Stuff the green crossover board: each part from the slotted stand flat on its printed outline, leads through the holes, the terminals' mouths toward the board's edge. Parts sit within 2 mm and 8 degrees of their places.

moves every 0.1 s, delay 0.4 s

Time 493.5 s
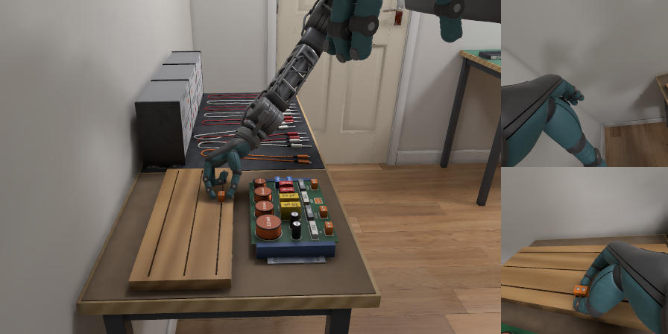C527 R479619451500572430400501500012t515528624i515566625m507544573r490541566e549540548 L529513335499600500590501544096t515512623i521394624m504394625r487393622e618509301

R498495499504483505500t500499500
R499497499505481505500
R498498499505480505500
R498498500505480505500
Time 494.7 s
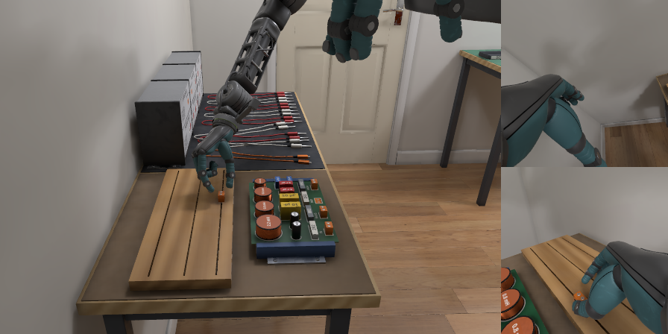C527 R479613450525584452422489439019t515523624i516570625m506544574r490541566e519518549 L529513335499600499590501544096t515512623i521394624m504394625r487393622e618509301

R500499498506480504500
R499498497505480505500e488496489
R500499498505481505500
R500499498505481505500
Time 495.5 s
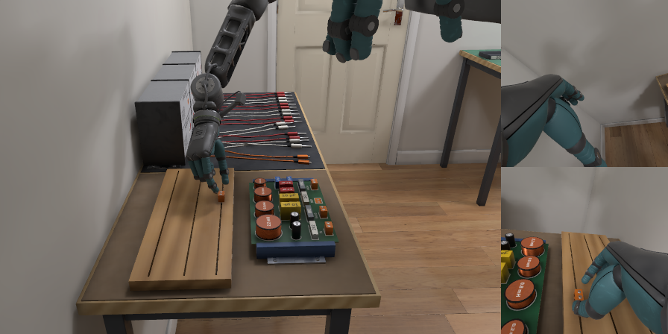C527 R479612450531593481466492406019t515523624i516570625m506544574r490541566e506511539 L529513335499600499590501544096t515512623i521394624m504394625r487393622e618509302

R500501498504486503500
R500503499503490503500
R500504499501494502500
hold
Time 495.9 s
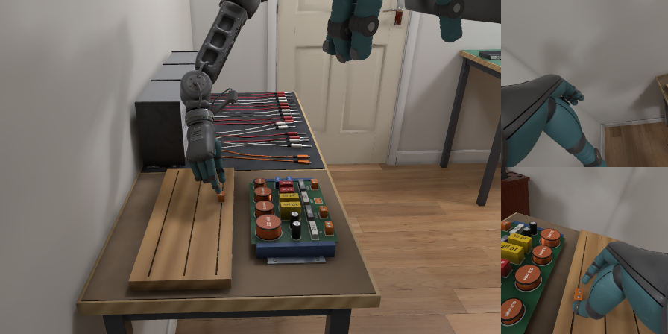C527 R479612450527596496493497400019t515523624i516570625m506544574r490541566e502510534 L529513335499600499590501544096t515512623i521394624m504394625r487393622e618509302

R500501500500499500500
hold
R500500500
R500501500
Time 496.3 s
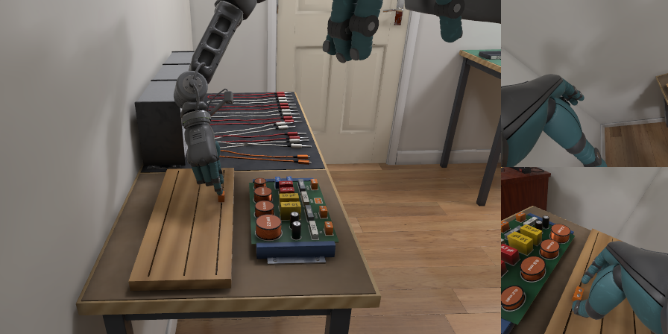C527 R479613449524597500503500400019t515523624i516570625m506544574r490541566e500510532 L529513335499600499590501544096t515512623i521394624m504394625r487393622e618509302

R501505499
R502510497499501500500
R502512497
R501511498499500501500
R500507500
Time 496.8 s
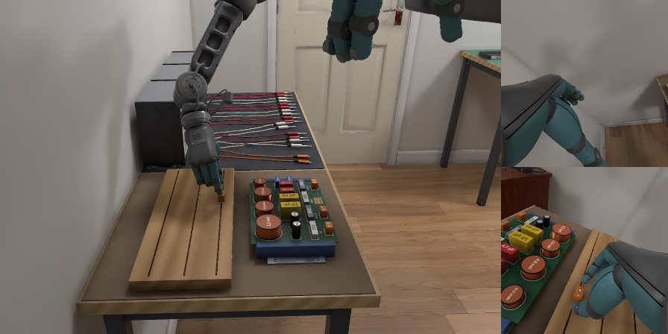C527 R479614449525597501503500400019t515523624i516570625m506544574r490541566e500511532 L529513335499600500590501544096t515512623i521394624m504394625r487393622e618509301

hold
hold
Rt500505500i499495500
hold
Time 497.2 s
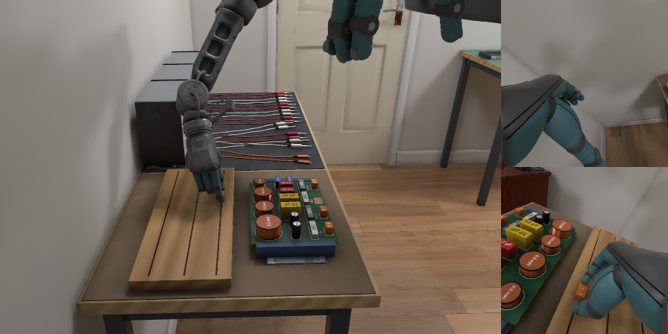C527 R479618448524597499503499400019t515523624i516570625m506544574r490541566e501514530 L529513335499600499590501544096t515512623i521394624m504394625r487393622e618509302

Ri500495500
Rt500504500i500494500
hold
Rt500504500
Rt500502499i500496498
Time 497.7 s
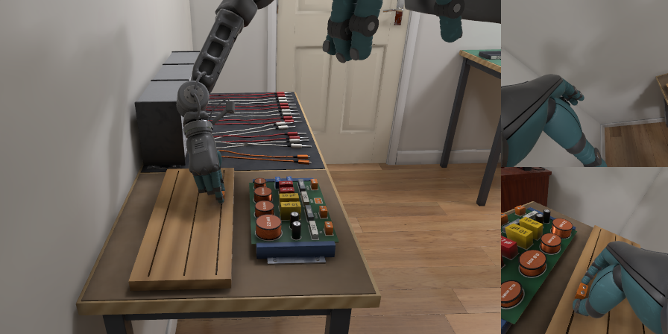C527 R480618449524597499503499400013t515527624i515567626m506544574r490541566e501514530 L529513335499600500590501544096t515512623i521394624m504394625r487393622e618509301

Rt501508498i502491497m500500498r500500498
R500499500t501513496i502486495m500500497r500500497
R500495500
R500490500t501514496m500500497r500500497
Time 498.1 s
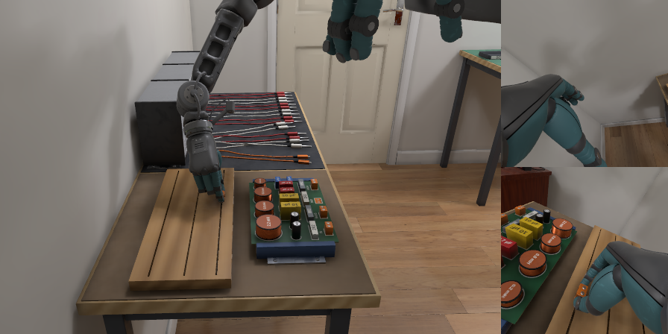C527 R480618449524597499503499400009t515530624i515563626m506544574r490541566e501514530 L529513335499600500590501544096t515512623i521394624m504394625r487393622e618509301

R500489500m500500497r500500497
R499490500m500500497
R500494500m500500497r500500497
hold
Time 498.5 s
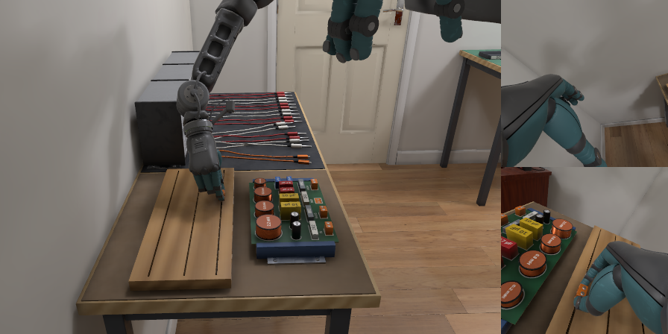C527 R480617448524597499503499400008t515530624i515561625m506544571r490541563e501513531 L529513335499600500590501544096t515512623i521394624m504394625r487393622e618509301

Rm500500497r500501497
hold
Rm500500497r500501498
R501494500
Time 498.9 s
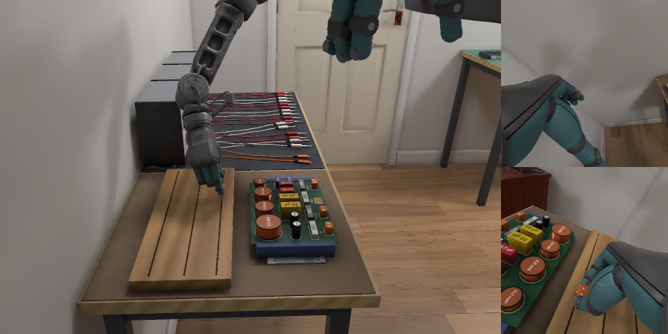C527 R480614449524597499503499400008t515530624i515561625m506545568r490541560e501511532 L529513335499600500590501544096t515512623i521394624m504394625r487393622e618509301

R502485499m500501498r500501499
R512479499
R528481498
R546488497500500499500
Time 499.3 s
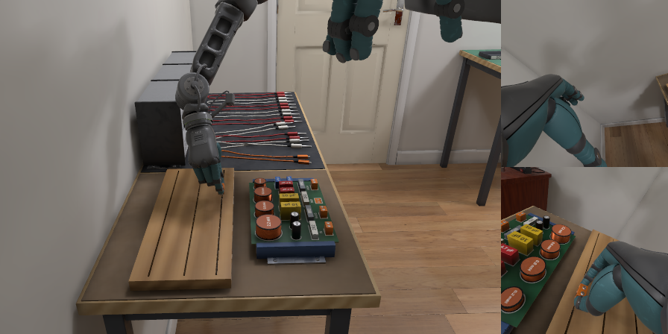C527 R480614449524597499503499400008t515530624i515561625m506545565r490542557e501511532 L529513335499600500590501544096t515512623i521394624m504394625r487393622e618509302

R556495496
R559499495501500499500
R560500495
R559499495
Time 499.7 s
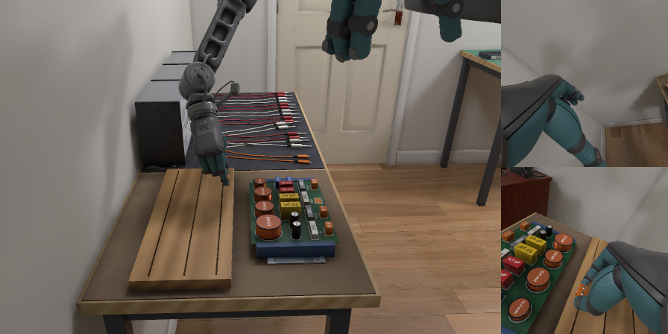C527 R487606448524597499503499400008t515530624i515561625m506546563r490543556e503505538 L529513335499600500590501544096t515512623i521394624m504394625r487393622e618509301

R558500496500499500500
R551501496e507511504
R538505496e515522509
R526509498501500499500e522528513
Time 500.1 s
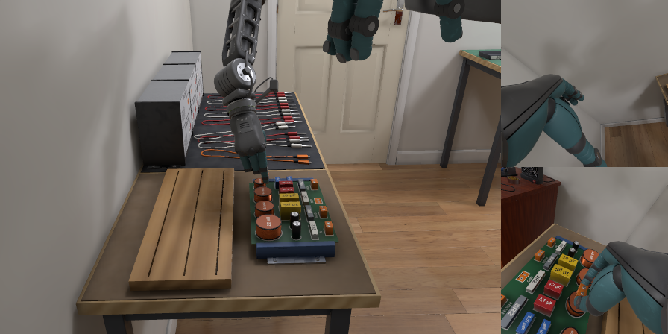C527 R511606447524597500503500400008t515530624i515561625m506546563r490543556e504503540 L529513335499600500590501544096t515512623i521394624m504394625r487393622e618509301

R520511499e524529512
R515512500e522525509
R509515500e515520504
R503515500e509515500
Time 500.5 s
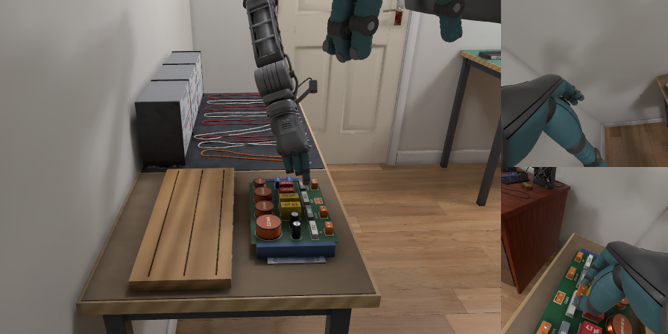C527 R529607445524597500504500400008t515530624i515561625m506546563r490543556e509510543 L529513335499600500590501544096t515512623i521394624m504394625r487393622e618509301

R500511500e506510499
R500505500
hold
R500501500500500501500
